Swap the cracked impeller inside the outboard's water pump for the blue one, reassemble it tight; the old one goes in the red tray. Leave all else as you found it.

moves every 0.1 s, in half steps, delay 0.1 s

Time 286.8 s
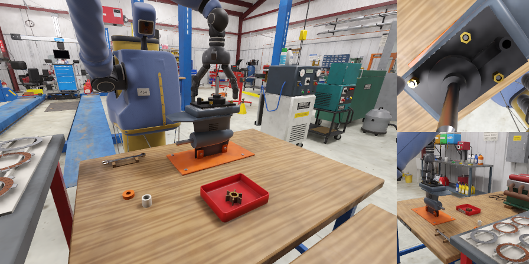C520 R521523441500600500404500527148t500415677i515585678m485585678e414416412

R482540515t500498499
R485514473e482508483
R479500456e468502484
R472494456e462500486
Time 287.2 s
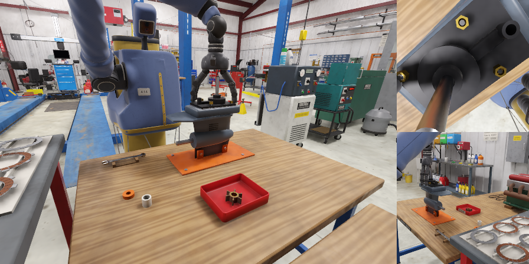C520 R518529443500600500403500525152t500407674i515585678m485585678e415418410

R502470485t500510504
R538452519t500511504
R534484549
R500532553t500500501
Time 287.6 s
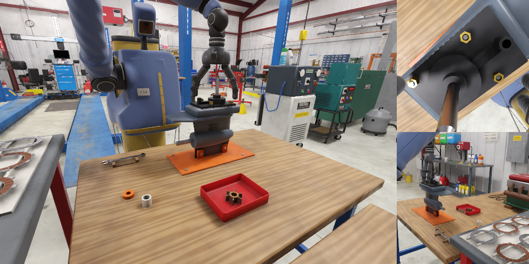C520 R521523442500600500404500527147t500415677i515585678m485585678e414416412

R482540515t500498500
R485514471t500498499
R478500453
R472494456e464500486
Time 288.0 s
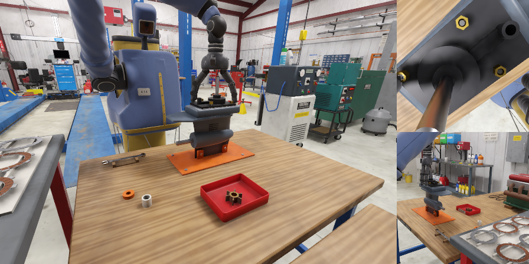C520 R518529443500600500403501525152t500407674i515585678m485585678e415418410

R502470485t500510503e493486512
R539452520t500510504e531478534
R534484549t500504502e540494523
R500532553t500499500e520514493
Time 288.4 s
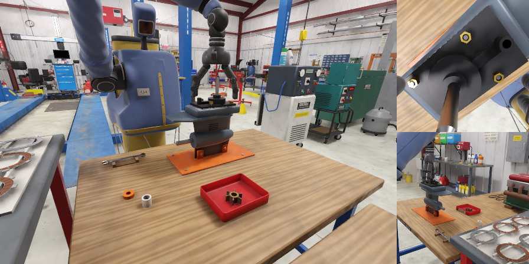C520 R521523443500600500404500527147t500415677i515585678m485585678e416416413

R480540514
R484514472
R479500456
R472494456
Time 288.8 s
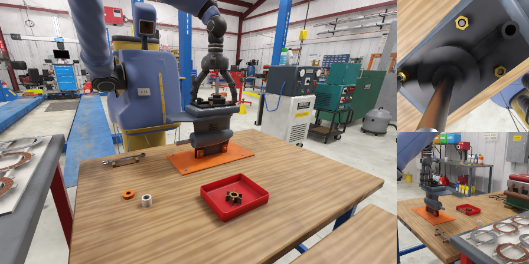C520 R518529442500600500403500525152t500405673i515585678m485585678e414418410

R502470485t500510504
R539452520t500511504
R534486549t500504501
R500532553t500499500e520512497
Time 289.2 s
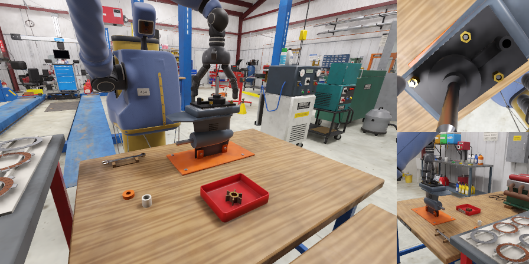C520 R521523443500600500404500527147t500416677i515585678m485585678e416416413

R480540514
R484514472
R478500453
R473496455
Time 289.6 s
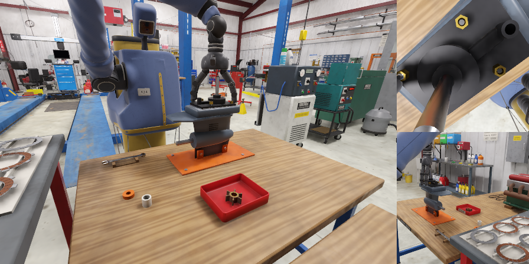C520 R518528442501600500403501525152t500405674i515585678m485585678e414418410

R501472482t500510503
R539452520t500511503
R534484549t500504501
R499532555t500499500e520510497
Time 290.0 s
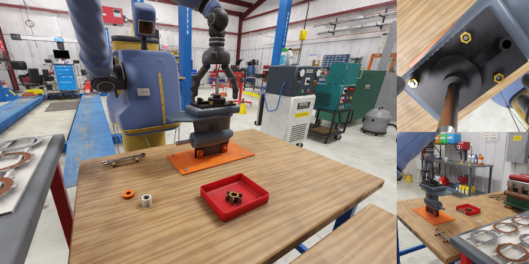C520 R521523443500600500404500527147t500415677i515585678m485585678e416416413

R482540515
R487514474
R497500464
R500500472
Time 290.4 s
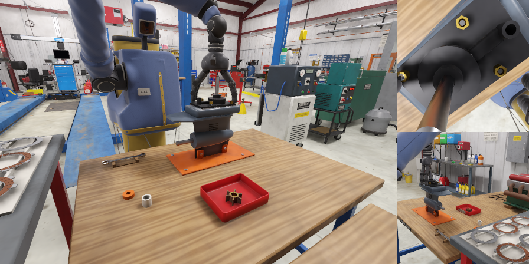C520 R519528442500600500403500525152t500408674i515585678m485585678e415418410

R505500480t500507503
R512492484t500507503
R512466491t500506502
R507442499t500502500
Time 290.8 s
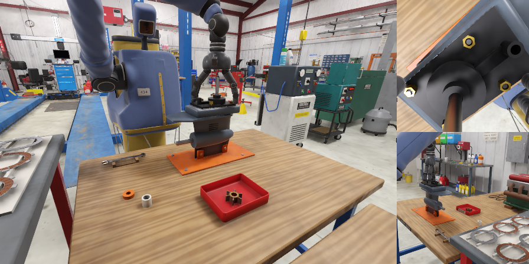C520 R520526438500600500404500527147t500415678i515585678m485585678e415418411

R500452504t500499499
Rt500497499
R502498501
hold
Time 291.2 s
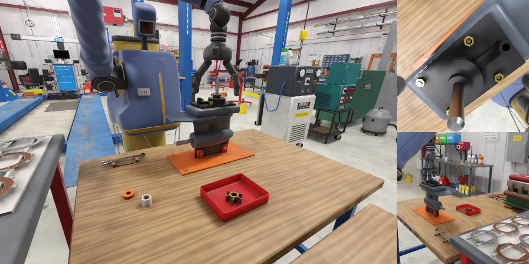C520 R520520438500600500404500527149t500414677i515585678m485585678e414415413

hold
hold
R498498503
hold
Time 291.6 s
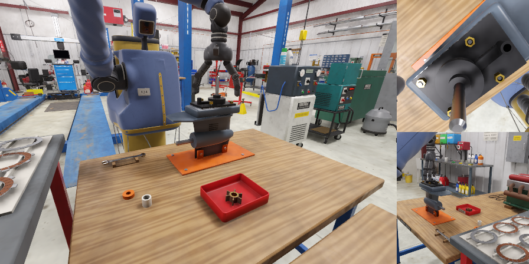C520 R520520438500600500404500527149t500413677i515585678m485585678e414415413

hold
hold
R484498512500514500500
R471498518500530500500e474498492
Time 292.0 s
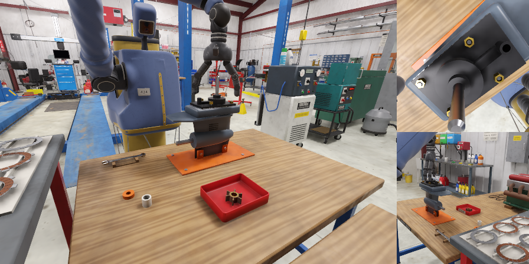C520 R520520438500600500404500527149t500413677i515585678m485585678e414415413

R476498514500554500500e476484510
R489498507500574500500e492490507
R500498504499584502500e503508490
R503500502499586502500e503504495
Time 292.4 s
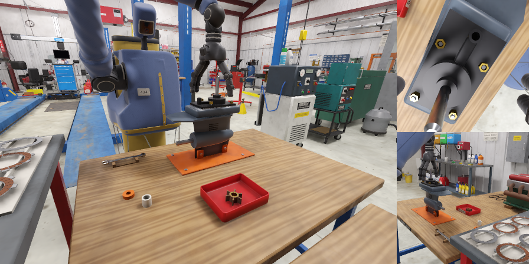C520 R516520441500600500424500565149t500413677i515585678m485585678e410413414

R502498501499586502500e499494506
R500496504498584499500
R500496504498584499500e501514487
R499500502500580500500e500496504
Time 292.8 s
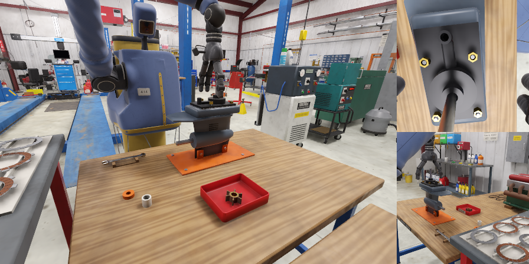C520 R516520441500600500483500599149t500413677i515585678m485585678e410414412

R502498501500552500500e497484517
hold
R501498503500502500500
hold
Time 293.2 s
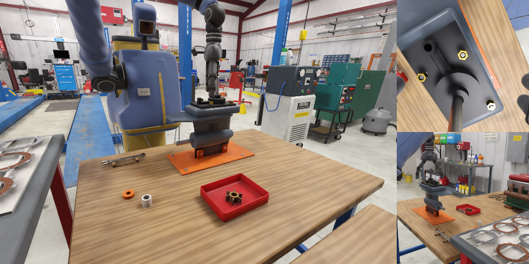C520 R516520441500600500506500600149t500413677i515585678m485585678e409412415

hold
hold
R522530522
R537558537
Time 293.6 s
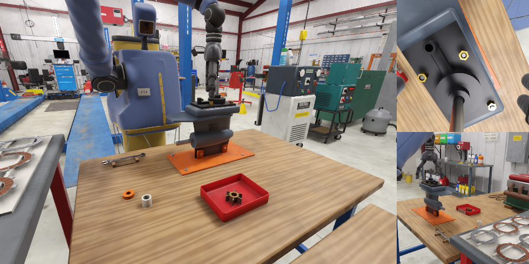C520 R517522442501600500506500600149t500413677i515585678m485585678e412413414

R515550527
R473516510
R445496512e455496486
R444492521t500505501
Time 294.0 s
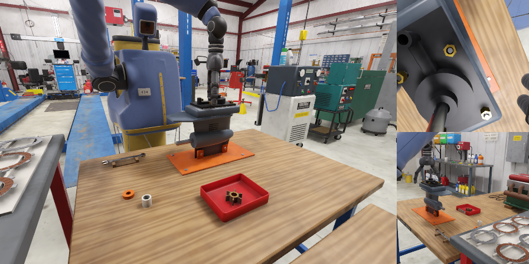C520 R515529445500600500505500600152t500405673i515585678m485585678e412416412

R485466498t500511504
R529450468t500509503
R555486480t500502501
R551534515t500499500e557516505
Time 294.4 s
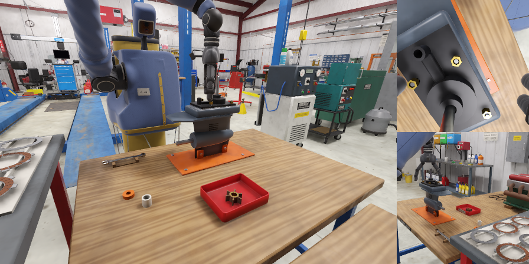C520 R518523442500600500506500600147t500416677i515585678m485585678e412414413

R511540522
R469514510
R445498512
R445494520
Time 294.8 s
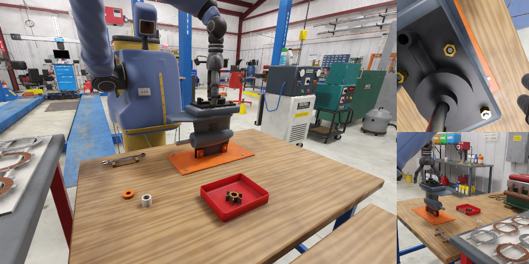C520 R517529444500600500505500600152t500407674i515585678m485585678e415415413

R482466499t500510504
R526450471t500510503
R553486484t500504501e537498516
R551534515t500499500
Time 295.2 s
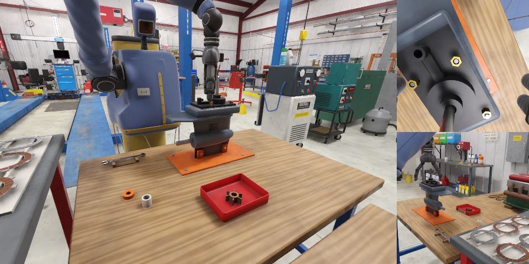C520 R517524442500600500506500600146t500416677i515585678m485585678e412414414

R511538520
R470514508
R443498511
R444494521
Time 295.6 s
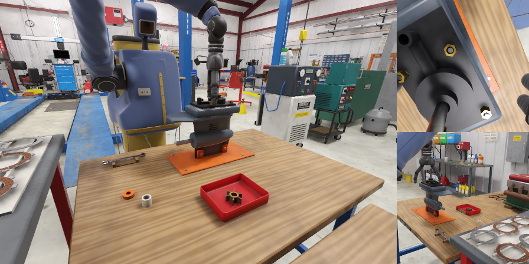C520 R517529444500600500505500600152t500407675i515585678m485585678e415416413

R482468499t500510503
R528450470t500509503e503482520
R554486482t500503501
R548532516t500499500
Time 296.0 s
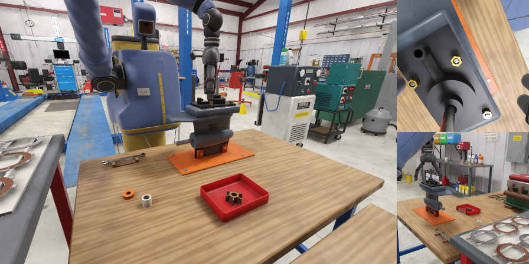C520 R516523442501600500506500600147t500415677i515585678m485585678e410414413

R511540522
R469514510
R445498512
R444494521
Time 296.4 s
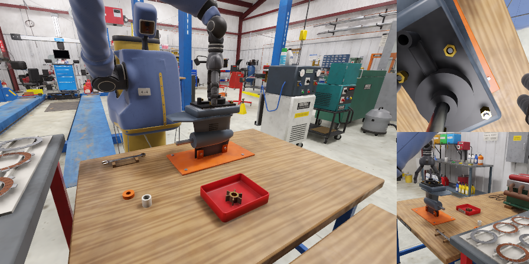C520 R517529444500600500505500600152t500407674i515585678m485585678e415416412

R485468498t500510503e478488506
R529450468t500509503
R554486482t500503501
R548534516t500499500
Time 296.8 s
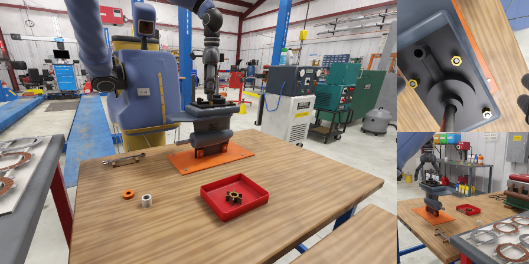C520 R518523442500600500506500600147t500415677i515585678m485585678e412414414

R511540522
R469514510
R444496514e457496487
R446492522
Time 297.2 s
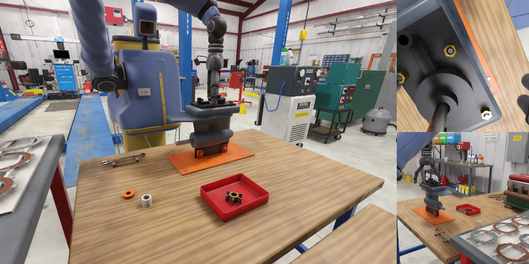C520 R517529444500600500505500600152t500407674i515585678m485585678e415416412

R485468498t500510504
R528452467t500509503
R552486481t500503501
R548534516t500499500e556516506
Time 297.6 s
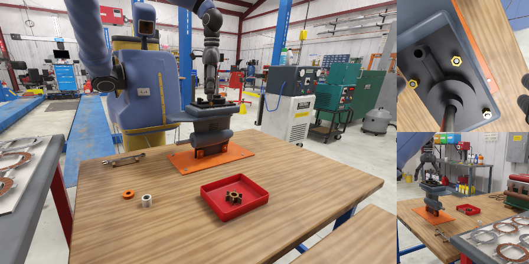C520 R518523442500600501506499600147t500415677i515585678m485585678e412414413

R512540523e528516495
R471514511
R445498512
R445494520
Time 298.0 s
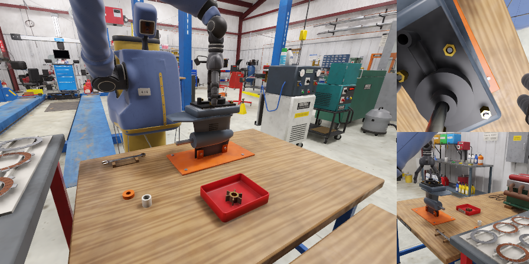C520 R517529444500600500505500600152t500407675i515585678m485585678e415416413

R482468499t500510503
R527450469t500510503
R554486482t500503501e537498516
R550534517t500499500
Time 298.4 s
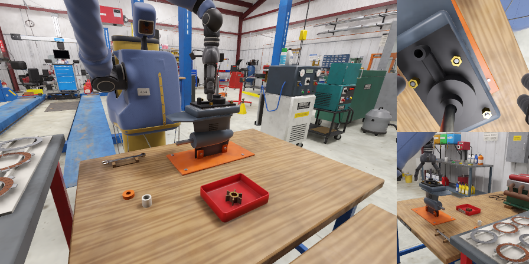C520 R518523442500600501506499600147t500416677i515585678m485585678e412414413

R511540522
R469514510
R445498512
R444494521
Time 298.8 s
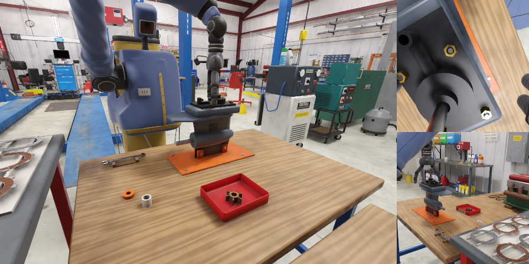C520 R515529445500600500505500600152t500405674i515585678m485585678e412416412

R484468500t500510503
R524446465t500509503e495480520
R530458464t500502501
R513482485
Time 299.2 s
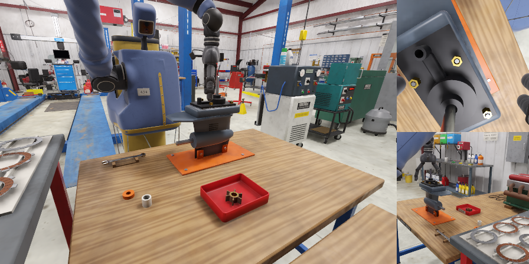C520 R516521441500600500506500600147t500415677i515585678m485585678e410413414

hold
Rt500499499
hold
R500498504
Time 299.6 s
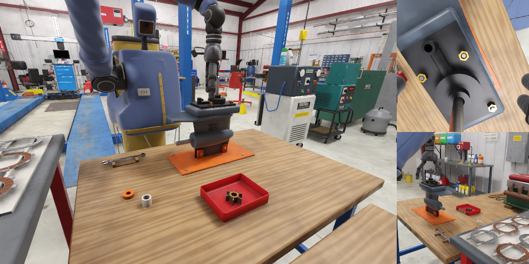C520 R516521440500600500506500600149t500414676i515585678m485585678e410413414

R513514514
R533542530
R528548532499500502500
R491528516
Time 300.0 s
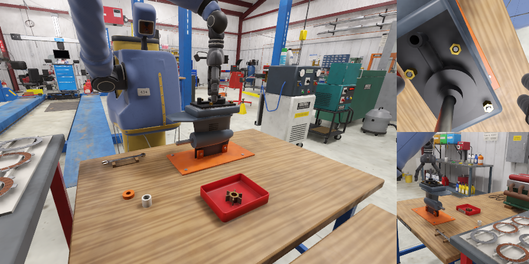C520 R520527444500600500506500600149t500414676i515585678m485585678e414415414

R456504509
R441496519t500501501
R463480513t500508504e468490496
R509452480t500511504e488482514
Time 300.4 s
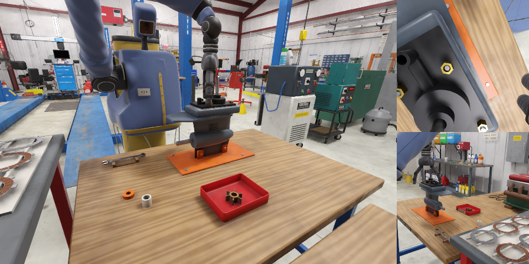C520 R512528446500600499505501600152t500411676i515585678m485585678e410415411

R545464470t500505502e518490517
R557514500t500501500e552514506
R534542521t500498499e544522495
R489528515
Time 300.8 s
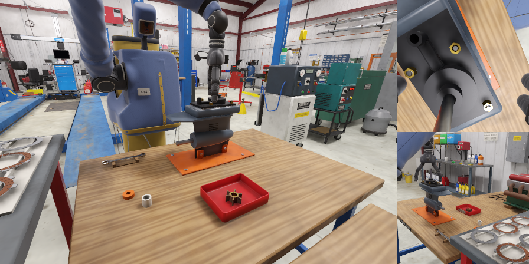C520 R521528444499600500506500600148t500415677i515585678m485585678e417416414

R454504508
R441496519
R463482513t500508503
R509454480t500510504
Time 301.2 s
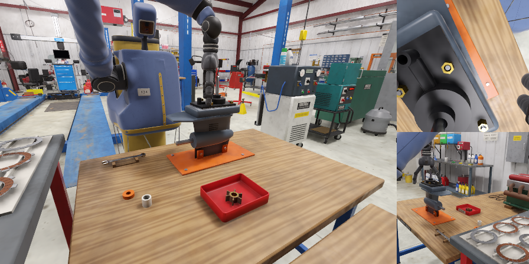C520 R512527446500600499506501600151t500411675i515585678m485585678e410415411

R544466472t500504502e518490517
R555514501t500500501e550508510
R533542523t500499499
R489528515t500499499
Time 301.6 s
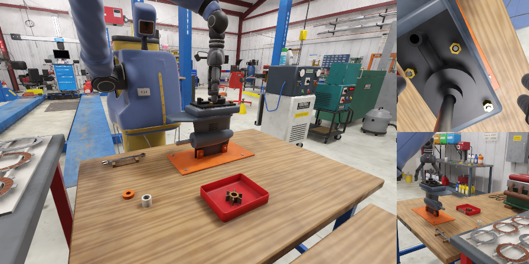C520 R521528444499600500506500600148t500414677i515585678m485585678e417416414

R456504509
R441496519
R462480515t500507503
R506454481t500510504e486484513
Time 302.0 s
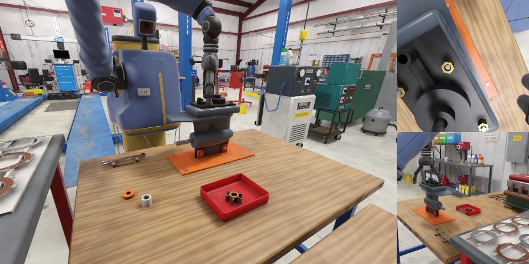C520 R512528446500600500505500600152t500408674i515585678m485585678e412416411

R545466470t500504502e518490517
R556514502t500501500e551512508
R533542523t500499499e545522493
R489528515e499514486
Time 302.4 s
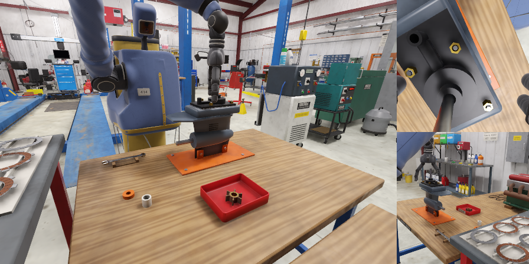C520 R520527444499600500506500600148t500415677i515585678m485585678e415415414

R454504508t500499500e462502481
R440498521
R462482515t500507503
R509454480t500509504
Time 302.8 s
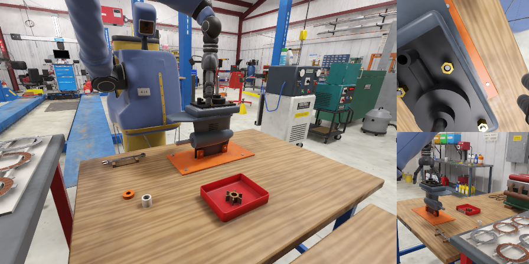C520 R512528446500600499506501600151t500411676i515585678m485585678e410415412

R545464470t500504501
R555514501t500501500
R533542523t500499499e543520497
R491528516e499510490
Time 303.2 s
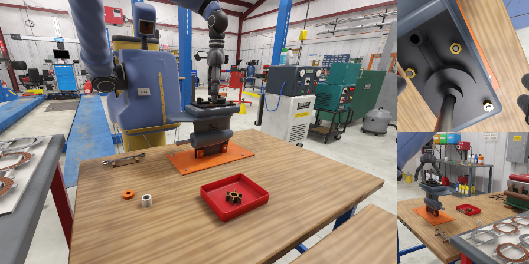C520 R520527444499600500506500600148t500415677i515585678m485585678e415415413

R456504509t500499500
R440498521
R463482513t500507503
R507456479t500510504
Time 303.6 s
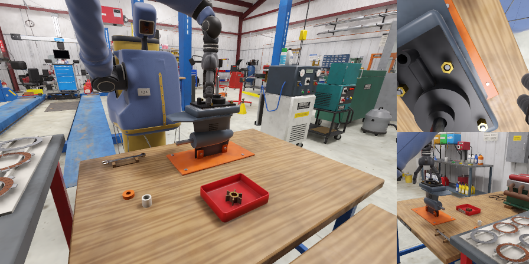C520 R512528446500600499505501600152t500408675i515585678m485585678e412415412

R545466470t500504501
R555514501t500501500e551510508
R533542523t500499499e542518499
R488528516
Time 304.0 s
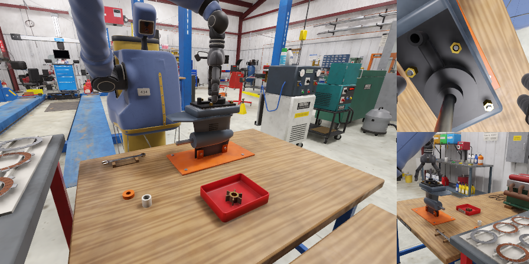C520 R520527444499600500506500600147t500415677i515585678m485585678e415415414

R453504510
R441496519
R460484514t500507503
R507458479t500510504
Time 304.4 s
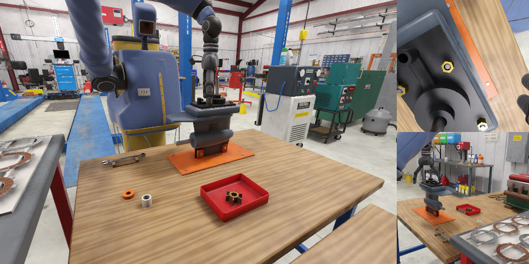C520 R512527446500600499505501600151t500411675i515585678m485585678e410415412

R545466470t500503502e517492514
R555514501e551510508
R532542525t500499500e543520497
R488528516
